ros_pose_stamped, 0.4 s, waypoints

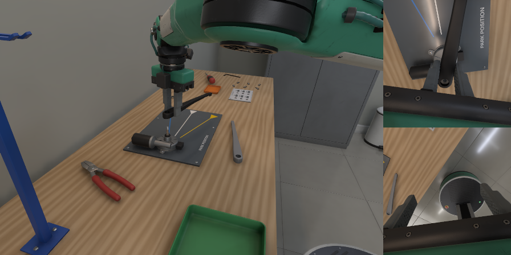R 571 87 282, 0 0 -100, 0 -100 0, 110. L 523 569 114, 0 0 -100, -90 -43 0, 24. Camera -29 812 386, 77 -43 -48, -47 -88 3
right_pose: {position: {x: 0.5714, y: 0.0871, z: 0.2820}, orientation: {x: 1.000, y: 0.000, z: -0.001, w: 0.001}}
right_gripper: {position: 0.1100}
left_pose: {position: {x: 0.5227, y: 0.5694, z: 0.1142}, orientation: {x: 0.846, y: -0.534, z: 0.002, w: 0.001}}
left_gripper: {position: 0.0239}

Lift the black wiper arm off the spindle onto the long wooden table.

right_pose: {position: {x: 0.5706, y: 0.0874, z: 0.2823}, orientation: {x: 1.000, y: 0.000, z: -0.001, w: 0.001}}
left_pose: {position: {x: 0.4080, y: 0.5809, z: 0.1029}, orientation: {x: 0.895, y: -0.446, z: 0.005, w: -0.003}}
left_gripper: {position: 0.0003}
